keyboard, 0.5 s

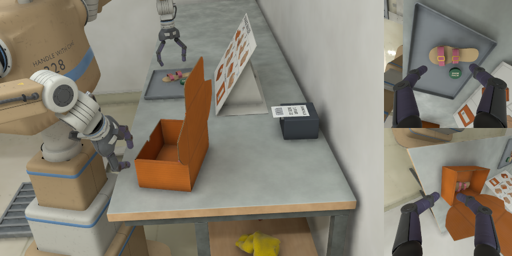R -208 552 860, 23 82 53, 15 -57 81, 34, tips 0 -25 146, 0 25 146. L -139 636 1727, 3 100 -8, 93 0 37, 87, tips 0 52 146, 0 -51 147. Base. Camera 726, -4 49 87, 100 8 0

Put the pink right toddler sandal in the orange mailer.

L> d3 f43 s4 x15 thumb 0 -6 0 index 0 10 0
